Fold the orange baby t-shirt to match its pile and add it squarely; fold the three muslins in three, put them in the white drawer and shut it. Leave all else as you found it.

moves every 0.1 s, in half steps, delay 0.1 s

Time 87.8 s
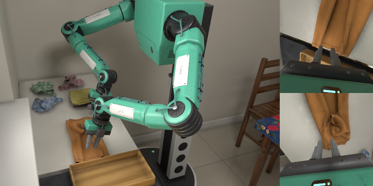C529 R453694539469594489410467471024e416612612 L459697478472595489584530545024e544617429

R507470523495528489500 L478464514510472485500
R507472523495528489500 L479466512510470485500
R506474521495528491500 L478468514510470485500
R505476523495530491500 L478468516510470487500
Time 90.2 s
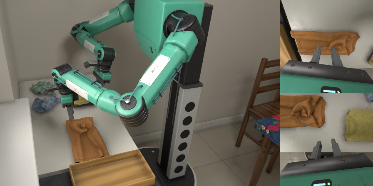C529 R455678564481598493446496584030e420623648 L433678507509600503478500597030e504627451

hold
hold
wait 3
R502498498
hold
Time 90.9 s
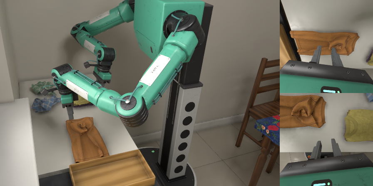C529 R455678564480598493446495584030e420624648 L433678507509600503478499597030e504627451

hold
L502498500
R500500498
R493504487500502500500
R487510472500504500496e497500477
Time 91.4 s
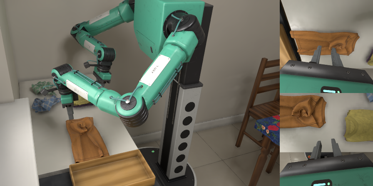C529 R455678563480598493446495584030e420624647 L433678507508600503478499597030e504627451

R477518453500508500500e496502465
R471524440498510500497
R467528438498510498500
R467530440498508498497
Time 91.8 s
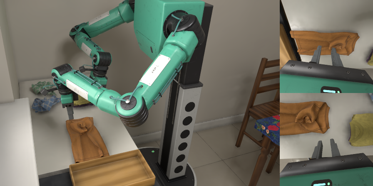C529 R450681554480598493450496587024e420625640 L433678507508600503478499597030e504627451

R465532442498508500500
R464534443496510502500
R464538445496510500500e507510461
R464540445498510500495
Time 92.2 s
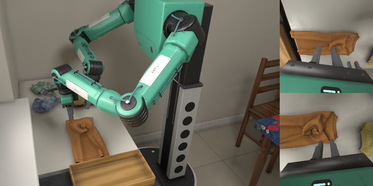C529 R442688542481598494456497590021e421628632 L433678507508600503478499597030e504627451

R460540447
R460540449498504500500
R469546458
R483536476
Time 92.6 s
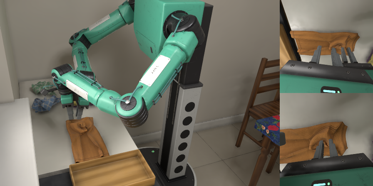C529 R434697531481598494461498592016e423630623 L433678507508600503478499597030e504628451

R495516493
R500502500498500502497
hold
hold
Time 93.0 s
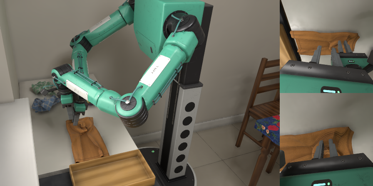C529 R431703527481598493461499592013e425632620 L433678507508600503478499597030e504628451

hold
R502498502
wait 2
R506504503
R512512503
R518520504
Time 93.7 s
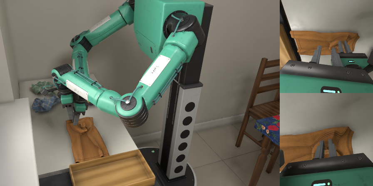C529 R431703527481598493461499592013e425632620 L433678507508600503478499597030e504628451

R522524505e507508495
R523520507500498500500
R523514507
R527508509
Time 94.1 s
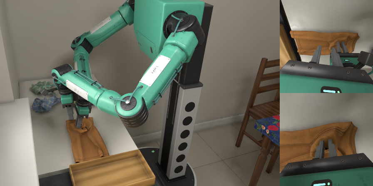C529 R435708528481598493461499592013e427634620 L433678507508600503478499597030e504628451

R531502512
R533498514
R532496516
R532496516
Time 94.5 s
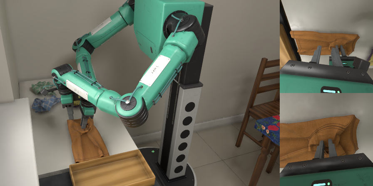C529 R441709530481598493461499592013e428636621 L433678507508600503478499597030e504628451

R530496516
R529494513
R525490513
R520484514e496494504
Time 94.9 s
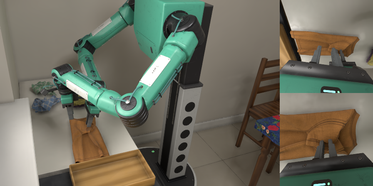C529 R448708533481598493461499592013e429638623 L433678507508600503478499597030e504628451

R516478516
R512472519
R512470519
R510468519
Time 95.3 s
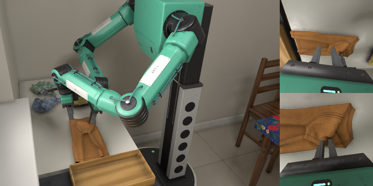C529 R451704536481598493461499592013e428637625 L433678507508600503478499597030e504627451

R508470519500500500503
R506472519
R504474521500500500505
R504474521
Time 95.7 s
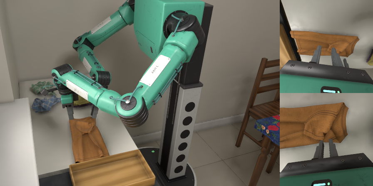C529 R453698540481598493461499592016e427635628 L433678507508600503478499597030e504627451

R504474521
R503474523
R501476524500500500505e488484515
R499476524
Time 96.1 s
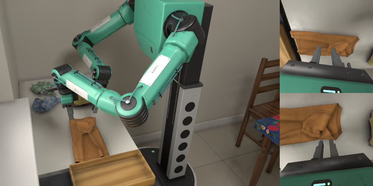C529 R453693544481598493460499592018e425634631 L433678507508600503478499597030e504627451

R499476526
R499474526
R497476526502500500503
R495482522
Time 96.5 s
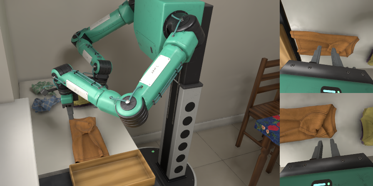C529 R453688549481598493460499592023e423631636 L433678507508600503478499597030e504628451

R496486514
R499492508
hold
hold
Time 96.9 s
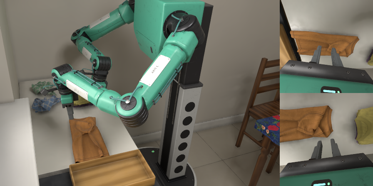C529 R452685552481598493460499592026e422629638 L433678507508600503478499597030e504628451

hold
B500504500
B500516500
B500528500
B500531500
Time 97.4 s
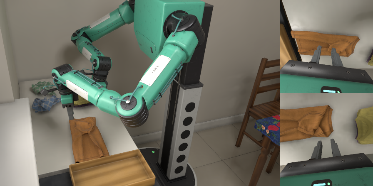C529 R452685551481598493460499592026e423629636 L433678506509600502478500597030e505628449

B500522500
hold
hold
R494500515
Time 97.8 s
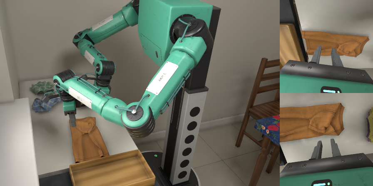C529 R457685539480598494460498592026e427629627 L438678494508600504478498597030e509628440

hold
hold
hold
hold
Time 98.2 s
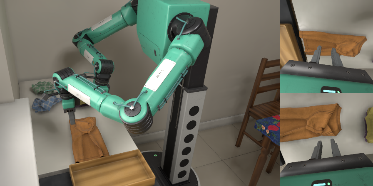C529 R456685542481598493460499592026e427629628 L437678497509600503478499597030e508628441

hold
hold
hold
R508498481 L503498488500498498500
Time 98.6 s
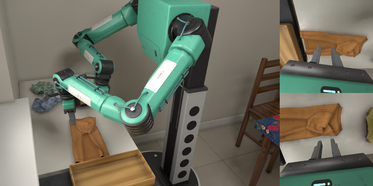C529 R456685542481598493460498592026e427629628 L437678497508600503478499597030e509628440

R517498458 L507500477500496496500
R526500433 L510502463500492496500
R534502417e516514411 L514506453501490494497
R536504412e521512406 L514508451501488492500
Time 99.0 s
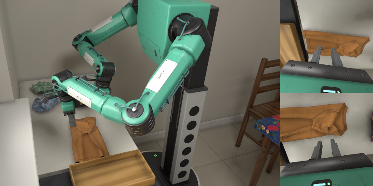C529 R459685534481598493461498592026e428631619 L438678492511599503475499597030e510627439

R533506411e525510408 L515512455501488492500
R530508415498502502500e528510415 L515516459501490492500
R530508419e532508419 L517518462501490492500
R531510421e533506423 L516520464501490494500
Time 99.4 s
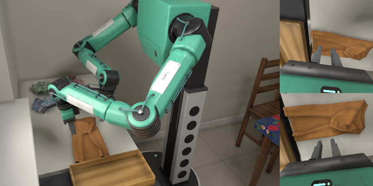C529 R465687515481598494461498592026e433634600 L441681482516599506467500594027e515627435

R529514421e537504428 L516522468501490494500
R527522423e540504432 L516532468
R523532426e542506436 L516546470
R520546430e545508441 L519560474
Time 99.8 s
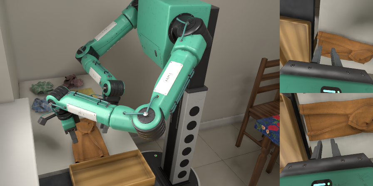C529 R471690497480598494461498592026e441635584 L444687474520598508461501592027e519627433

R518554432 L519568478
R514550445 L516560484
R510538463 L513546489
R504518482 L507522495
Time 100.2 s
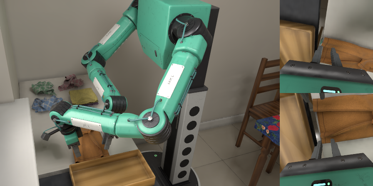C529 R475701483480598494461498592026e451637572 L447700469520598508461501592027e523631434

hold
L500498504
hold
L502498502
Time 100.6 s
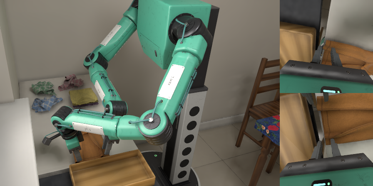C529 R475704481480598493461498592026e454637570 L448703468520598507461501592027e524632434

hold
hold
L502496502
hold
hold
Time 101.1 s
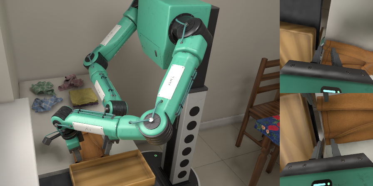C529 R475704481480598493461499592026e453637570 L448703468520598507461501592027e524632434

hold
R503512506 L500512502
R503526508 L500524502498500500500
R503532510 L502530502
R505528511 L500528502
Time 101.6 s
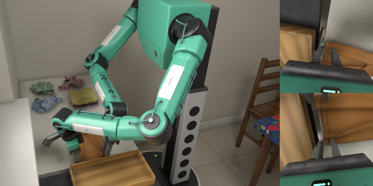C529 R475707481480598493461498592026e454639571 L448706468520598507461501592027e524633435

R505518509 L500518504
hold
L502498502
hold
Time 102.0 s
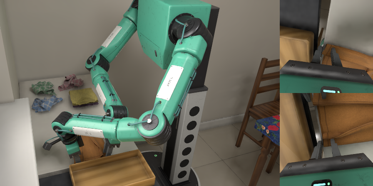C529 R476711482480598493461498592026e455640572 L448710468520598507461502592027e523634436

hold
R500500502 L502500502
R500502502 L502502502
R500504502 L502502502
R500504500 L502502502
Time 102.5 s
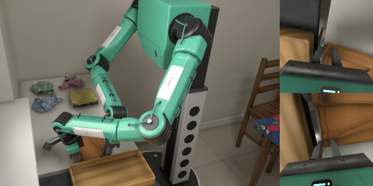C529 R476711482480598493461498592026e456640572 L448711468520598507461502592027e524634436

R500504502 L502502502
R500504502 L502502502
hold
R500502502500500500490 L502504502500500500490
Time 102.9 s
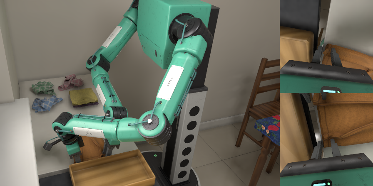C529 R476712482480598493461498592026e456641571 L448711468520598507461501592027e524634436

R500502502500500500491
hold
R500504502
R500504502498500500491 L504504500498500500491
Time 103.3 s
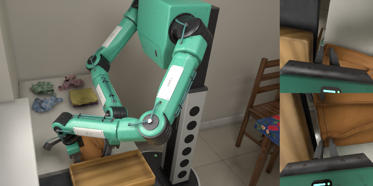C529 R475712482480598494461498592017e456641571 L448711468519598507461501592017e524635437

hold
hold
L502502500
R502502502500500500495 L502502500500500500495
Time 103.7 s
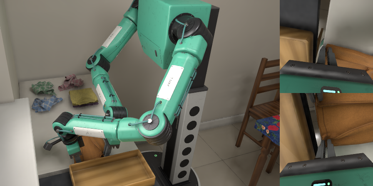C529 R475712482480598493461499592007e456641572 L448711468519598507461501592007e524635436

L502504500
R502504502
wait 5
R499492506 L501494506498500498500
R499482512500500498500 L499482512
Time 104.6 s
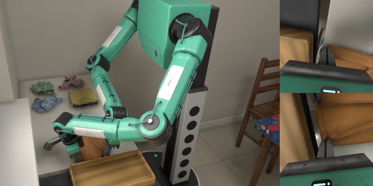C529 R475712482480598493461499592003e456641571 L448711468519598507461501592002e524635436

R496466520 L493468521
R493456525 L491456527
R493454527498500500500 L490454531498498498500
R493458529496500498500 L490454531496498498500
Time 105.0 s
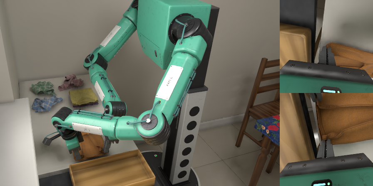C529 R474706485481598493461499592003e452640575 L447705472520598506461502592002e522634436

R490460531496500498500 L488456533494500497500
R488462533496502498500e468488531 L488458537
R488464535496502498500 L487460539496500500500
R490466535496500498500 L488462537494500499500
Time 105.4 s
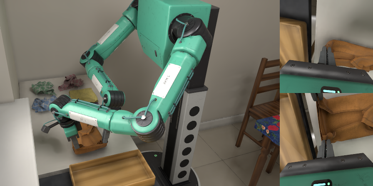C529 R472697491482598490461502592003e446638581 L445696478521598504461505592002e517632438

R490468537494500499500 L487464539494500497500
R487470539494500499500 L487466541494500497500
R485472541494500497500 L485468543492500497500
R485472541492500497500 L485468545490502497500e455488525
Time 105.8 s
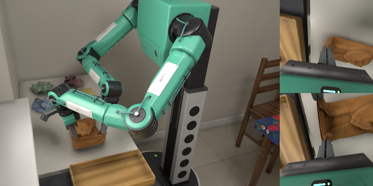C529 R470691499483598486461507592003e440637590 L442689486522597500461509592002e511631441

R487472541490500497500 L486470547490500497500e449478522
R487472543490500497500 L486470547490500497500e448468518
R487476545492500497500 L486474547492500497500e445464520
R487480545492500497500 L485476547492500497500e445464526
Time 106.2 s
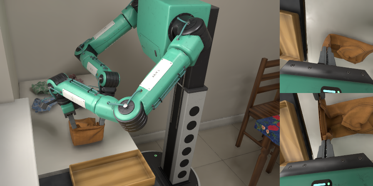C529 R467685507485597480462513591003e435637601 L438683495525597493461516591002e502627446

R487486545492500497500 L485484547492500497500e446464530
R487492543492500497500 L486490547490500497500e448468534
R487498543492500497500 L486498547492500497500e455482539
R487504543493500495500 L484504549492500497500e458494547
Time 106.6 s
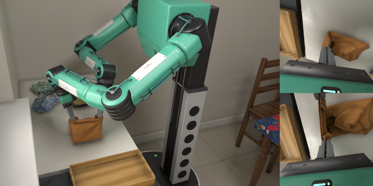C529 R464682516487596474462519590003e432636613 L435680505527596488462522590002e491620451

R487510543493500495500 L484510549492500497500e460490550
R487516543492500497500 L484516549492500497500e458484551
R487520543492500497500 L485520547492500497500e463492554
R487522543492500497500 L485524547492500499500e469504559
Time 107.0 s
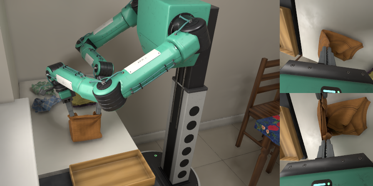C529 R460684525490595469462525589003e431636627 L432682515529594482462528588002e482617461

R487524541490500497500 L487526545492500499500
R489526539490500497500 L487526543492500499500
R488526537492500497500e506492555 L487526541492500497500
R490526533494500497500 L487526539494500497500
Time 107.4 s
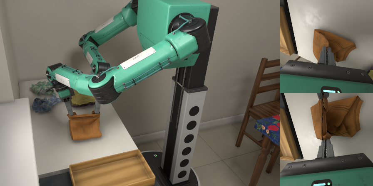C529 R457689534492593463463532587003e433636641 L428688525531592477463534586002e477619474

R490526531494500497500 L490530535494502499500
R492530531494500497500 L492534533494502499500
R493532529494500499500 L492536531494500499500
R493534529494500499500 L490538531494500499500
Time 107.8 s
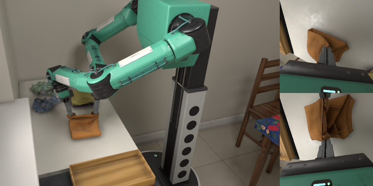C529 R455695541494591459464536586003e435635652 L425694532533590472464539585002e474621486

R493538527494500497500 L493542529494500499500
R493538525494500497500 L493542527496500500500
R496532518 L493534521496500500500
R499524512498500500500e505496513 L498526514
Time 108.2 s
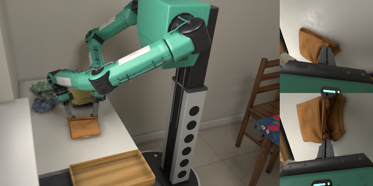C529 R453703547495589455464540584003e439635660 L423703539534589469464543583002e473624500

R502512504498500500500e500496504 L501512506
R502502502 L502502500
hold
L502498498
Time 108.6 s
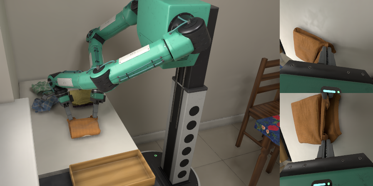C529 R452707549495589454464542584003e440634662 L423707541534588468464544583002e473625505

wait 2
R502500498
R502500496 L504498498
hold
R504498498
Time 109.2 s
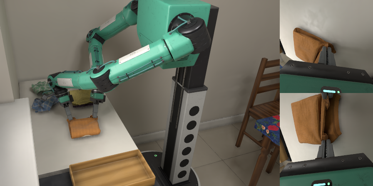C529 R452707549495589454464541584003e440635661 L423707541534588468464544583002e474626505

L502498498
hold
R500498504 L502498502
R497498512 L499496508
R494496517 L498494514
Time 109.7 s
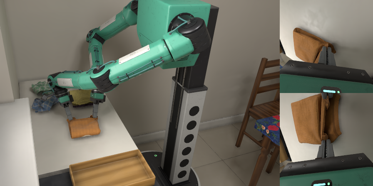C529 R452707549495589454464541584003e440634662 L422707541534588468464544583002e474626506

R493496521500500502500 L496492516
R496498516 L498494514
hold
R502498500
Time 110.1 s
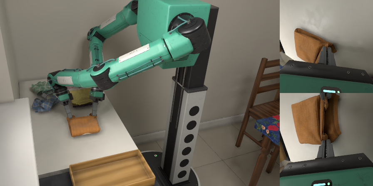C529 R451706553494589454464541584003e440633665 L421706544534588468464544583002e473625509

hold
hold
R502502502500500500511 L502498502500502502511
R502504504 L502500502
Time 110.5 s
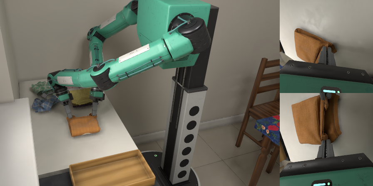C529 R451706553494589454464541584003e440632666 L421706544534588468464544583002e473625509

hold
R502500502 L502500500
R499500508 L499500508
R496500518 L498500516
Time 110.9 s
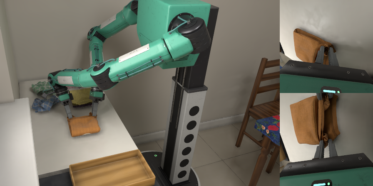C529 R450707554494589454464541584014e441632666 L421707545533589468465544583013e473625510

R493502523 L498498514
R493502523
R496500514
hold
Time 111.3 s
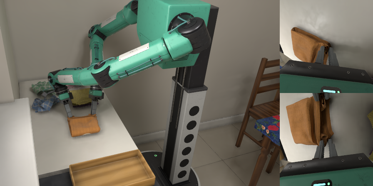C529 R449708559494589454464541584014e441630670 L420707547533589467465544583013e473625514

hold
hold
hold
R505478495508502503519 L504478496508500503520e492490467
R507456489513502506526 L505456491513500506526
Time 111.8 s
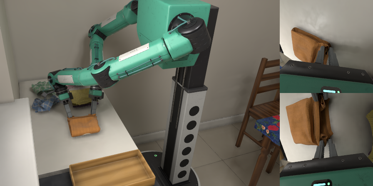C529 R449708559494589454464541584014e442630671 L420707547533589468465544583013e473625514

R511434475521500509500e464492449 L509434475521498507500
R514422465527500509507e453494422 L514424467527498509507
R515424457531500512500e454500398 L515426459531500510500
R519438454531500512503e461506385 L517438456531500510503
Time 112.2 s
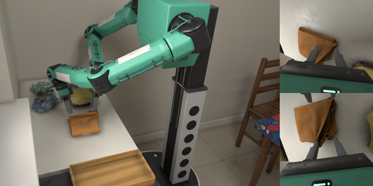C529 R450696554490594467463528589047e435629661 L421695543528594480463530588046e473622492

R522458450527500511500e470508380 L520456452527498509500
R523476444523500509500 L522474446523498507500
R526486433517500506500 L526486435518500504500
R529490427513500506500 L529492427514500504500
